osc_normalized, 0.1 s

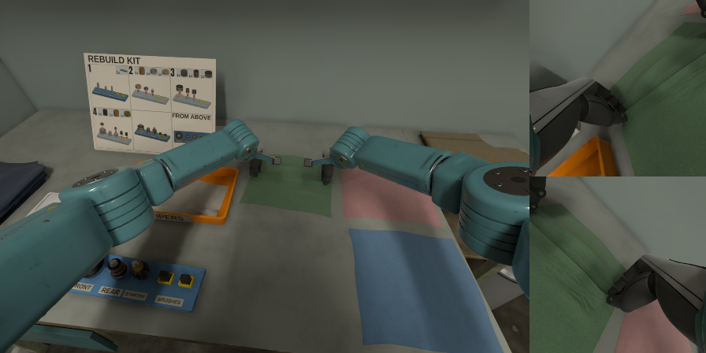R 701 -105 16, 0 0 -100, 100 1 0, 0, tips 15 33 124, 20 46 124, 4 47 124. L 699 105 17, 0 0 -100, -100 0 0, 0, tips 17 -44 125, 22 -59 125, 4 -48 126. Base. Head 7 45. Camera 159 10 540, 71 9 -70, 12 -99 0

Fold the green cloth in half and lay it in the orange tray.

[0.004, -0.001, 0.046, 0.000, 0.000, 0.000, 1.00, 0.000, 0.003, -0.006, 0.000, 0.000, 0.000, 0.000, 0.000, 0.000, 0.000, 0.004, 0.048, 0.000, 0.000, 0.000, 1.00, 0.000, 0.000, 0.000, 0.000, 0.000, 0.000, 0.000, 0.000, 0.000, 0.000, 0.000, 0.000, 0.000, 0.000]
